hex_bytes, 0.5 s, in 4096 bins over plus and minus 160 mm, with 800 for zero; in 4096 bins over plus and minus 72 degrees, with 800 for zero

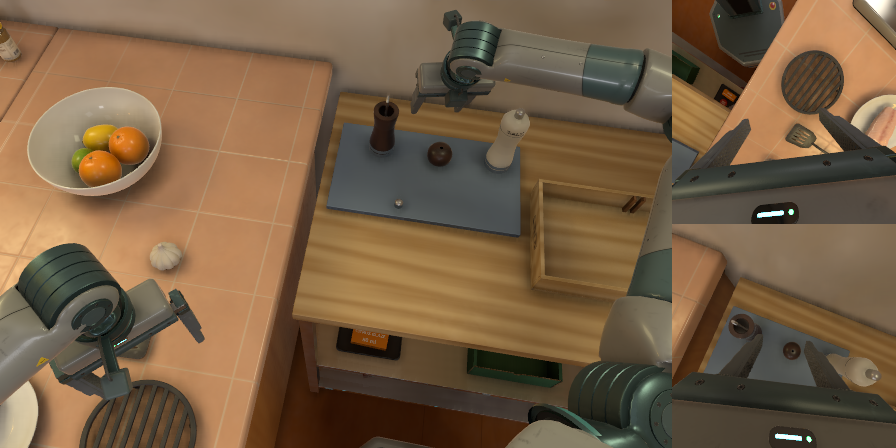R 211 803 727, -3 92 40, 100 1 6, 77. L -251 730 191, 0 100 0, -83 0 -56, 128. Base. Camera 988, 1 87 49, 100 -1 0

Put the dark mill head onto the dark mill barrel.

622918B7C791800902650800800800800800800000800800800
